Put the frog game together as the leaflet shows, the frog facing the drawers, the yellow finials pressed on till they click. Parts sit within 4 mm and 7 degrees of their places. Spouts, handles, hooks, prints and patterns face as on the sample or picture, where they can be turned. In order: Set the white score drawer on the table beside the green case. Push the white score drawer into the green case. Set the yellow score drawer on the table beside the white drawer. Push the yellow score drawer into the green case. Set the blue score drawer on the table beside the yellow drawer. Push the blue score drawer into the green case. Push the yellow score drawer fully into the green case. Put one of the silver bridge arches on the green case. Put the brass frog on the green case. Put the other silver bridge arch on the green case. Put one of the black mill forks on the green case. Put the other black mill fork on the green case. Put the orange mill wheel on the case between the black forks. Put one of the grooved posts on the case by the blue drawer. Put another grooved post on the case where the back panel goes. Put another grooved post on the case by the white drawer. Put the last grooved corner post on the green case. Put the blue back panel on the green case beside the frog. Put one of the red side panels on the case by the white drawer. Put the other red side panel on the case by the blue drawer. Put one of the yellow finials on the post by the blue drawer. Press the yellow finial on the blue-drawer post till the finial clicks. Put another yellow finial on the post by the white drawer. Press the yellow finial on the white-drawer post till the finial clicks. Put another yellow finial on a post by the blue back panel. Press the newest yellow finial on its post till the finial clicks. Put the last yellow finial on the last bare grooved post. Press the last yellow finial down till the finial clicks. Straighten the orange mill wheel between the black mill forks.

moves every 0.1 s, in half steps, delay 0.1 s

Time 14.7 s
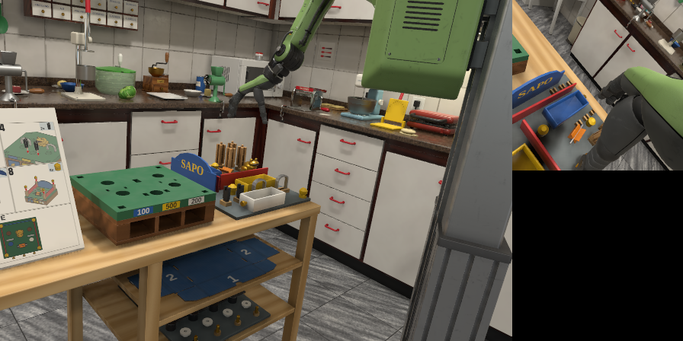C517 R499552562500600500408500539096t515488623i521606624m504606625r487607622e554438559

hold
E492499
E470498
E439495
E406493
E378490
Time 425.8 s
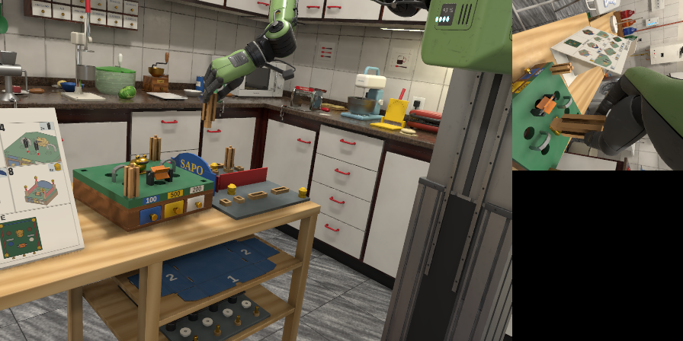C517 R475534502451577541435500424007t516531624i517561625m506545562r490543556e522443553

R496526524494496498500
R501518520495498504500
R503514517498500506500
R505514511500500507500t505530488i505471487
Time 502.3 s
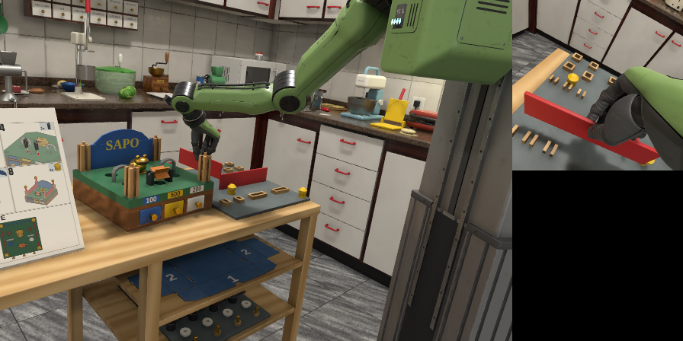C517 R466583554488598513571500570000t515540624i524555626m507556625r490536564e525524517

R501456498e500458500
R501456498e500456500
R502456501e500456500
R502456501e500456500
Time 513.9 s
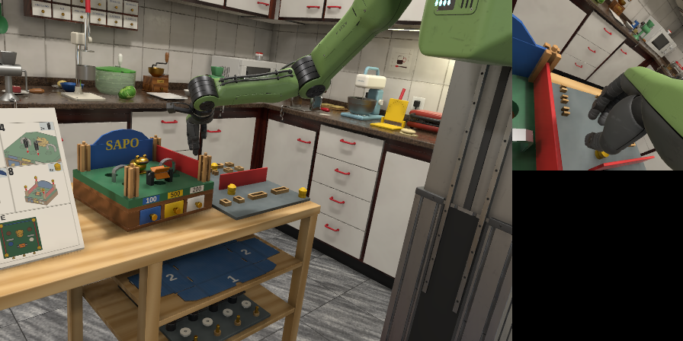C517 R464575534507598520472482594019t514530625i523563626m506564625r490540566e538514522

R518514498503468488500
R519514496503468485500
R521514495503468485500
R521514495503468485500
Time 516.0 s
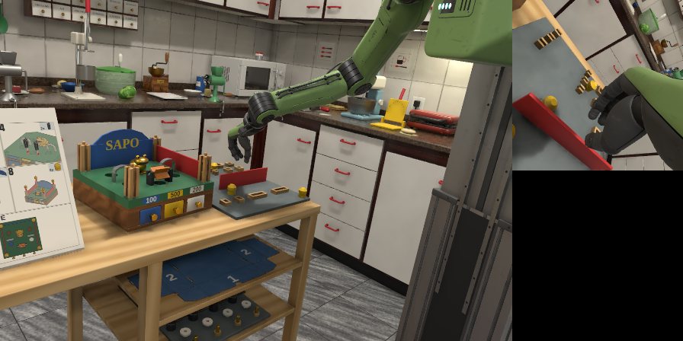C517 R500583557522593531430493571019t514530625i523563626m506564625r490540566e573511542

hold
R498500499
hold
hold
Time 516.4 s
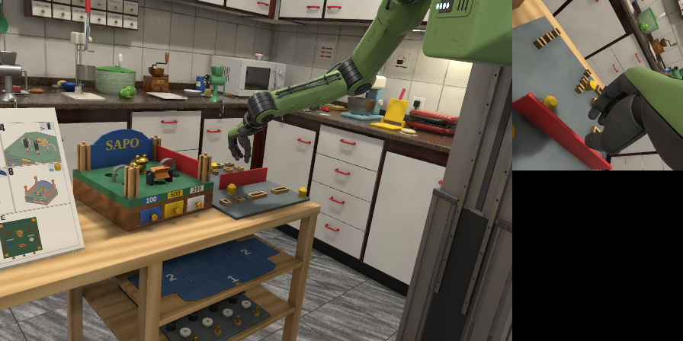C517 R499583556522592531430493571019t514530625i523563626m506564625r490540566e572511542

hold
hold
hold
R500496500
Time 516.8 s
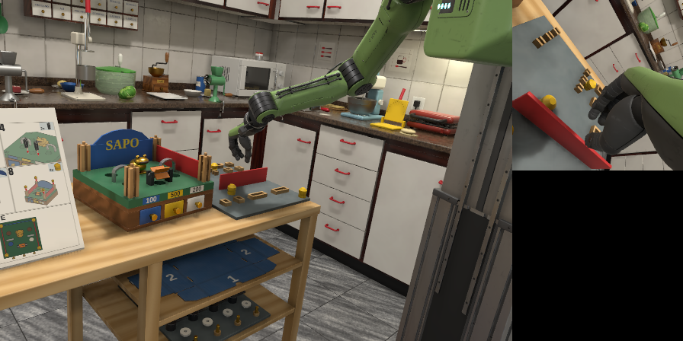C517 R499583556522592531430493571019t514530625i523563626m506564625r490540566e573511542

R502494501
hold
hold
hold
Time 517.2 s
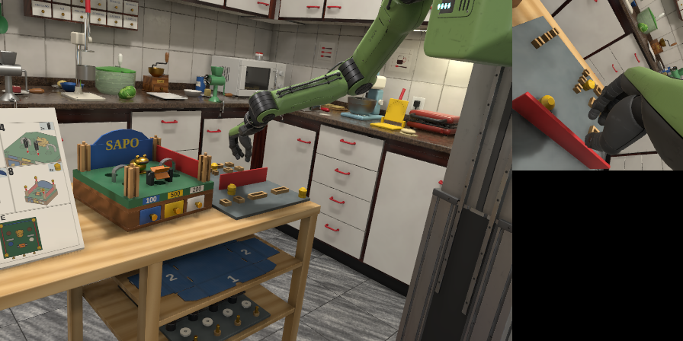C517 R499582557522592531430492571019t514530625i523563626m506564625r490540566e573510543

R502522501496500498500
R503544503492500499500
R501550503490500498500
R500544500493500497500
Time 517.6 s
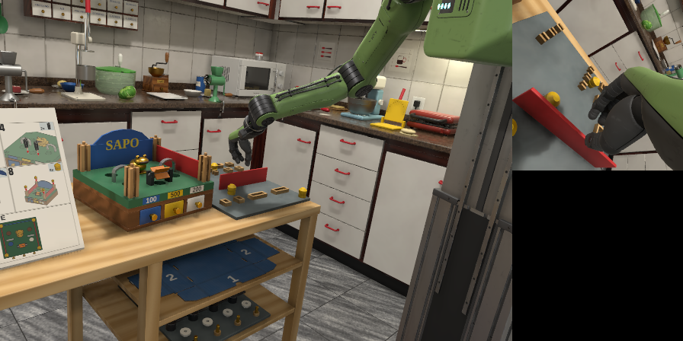C517 R499587557523593529430495572019t514530625i523563626m506564625r490540566e573513541

R500536500493500497500
R500528500
R502514501
hold
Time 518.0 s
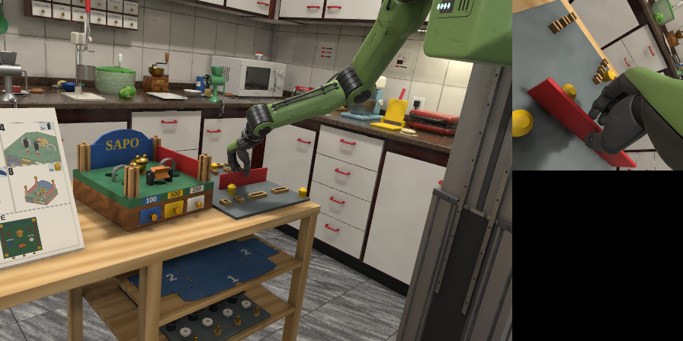C517 R499595557525594524430500572019t514530625i523563626m506564625r490540566e572516537

R500500500
hold
Rt501506500i500495500m500496500
R500498500500500500500t501507500i500494500m500495500
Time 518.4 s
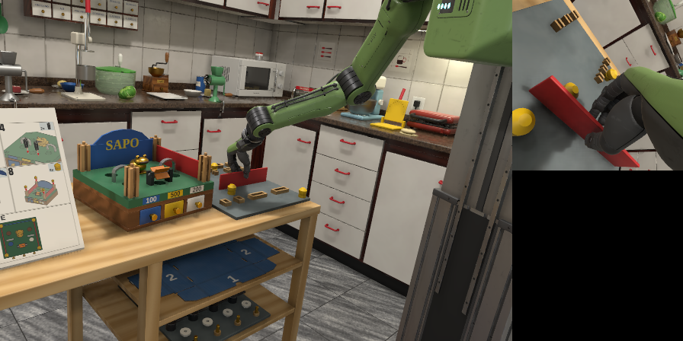C517 R500596557525594524430500572019t515530625i523563626m506564625r490540566e572517536

Ri500494500m500495500
Rt500506500i500494500m500495500
Rt500505500i500494500m500495500
Rt500506500i500494500m500495500
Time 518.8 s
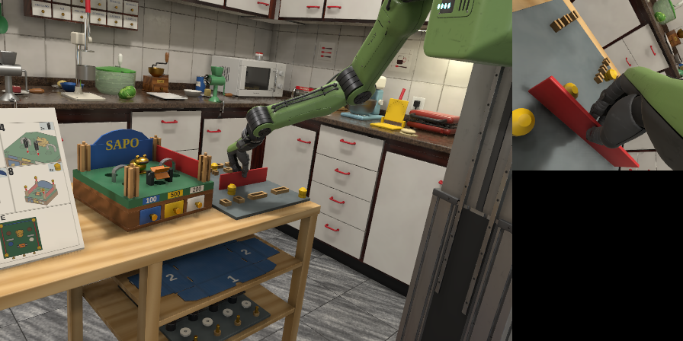C517 R500595557525594524430500572004t515537625i524556626m506557625r490540566e572517536

Rt500501499i500498499m500495500
Rt500510496i499494497m500497498r500501499
Rt501518493i498491496m500495496r500500497
Rt503526490i498491496m499493495
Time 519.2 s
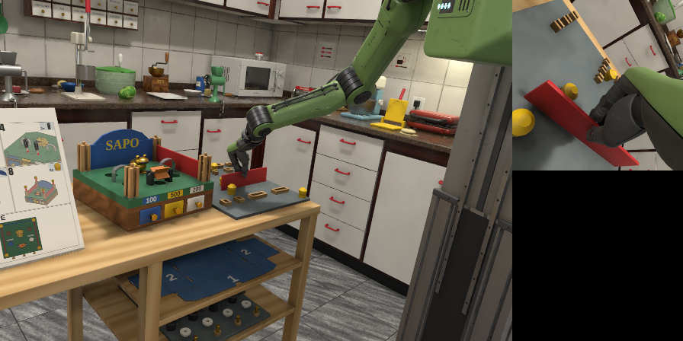C517 R500595557525594524430500572001t514537625i524552626m506555626r490540565e572517536

Ri498493496m499491495r500500497
Ri498494496r500500497
Rt505524491r500500497
Rt505523491i497491496m499490495r500500497
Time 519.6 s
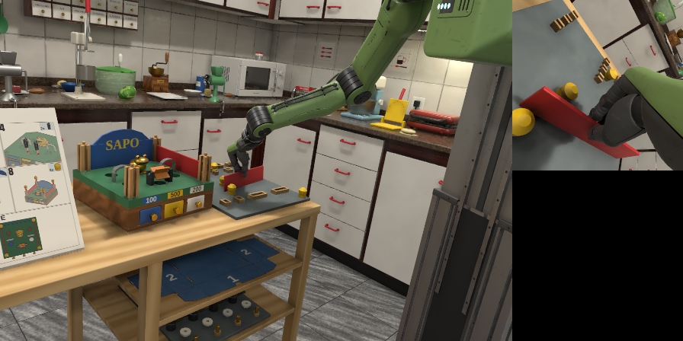C517 R500595557525594524430500572000t514539625i524553626m506556625r490540561e572517536

hold
Ri497488495r500498501
hold
hold
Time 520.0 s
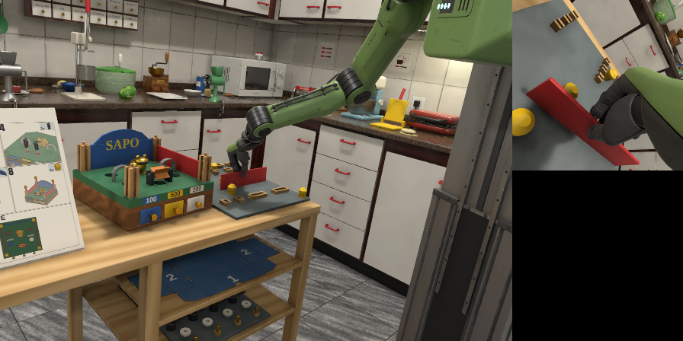C517 R500596557525594524430500572000t515540625i524554626m506556625r490539560e572517536

Ri497489496r500499502
Rr500499502
Rr500498502
hold
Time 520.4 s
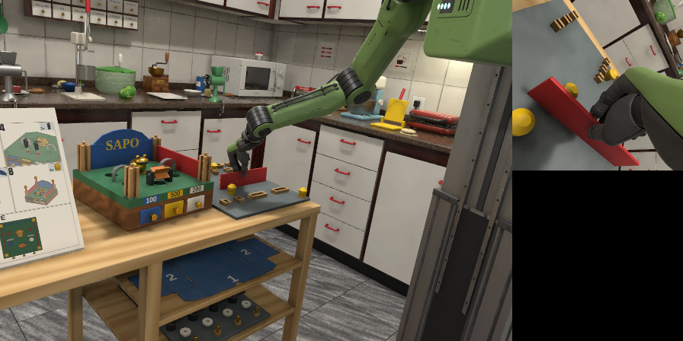C517 R500595557525594524430500572000t515540625i524555626m505556625r490537563e572517536

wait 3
R501496498e499492497
R501482498e499480497
R500464500e500466500
R500452500e501456503
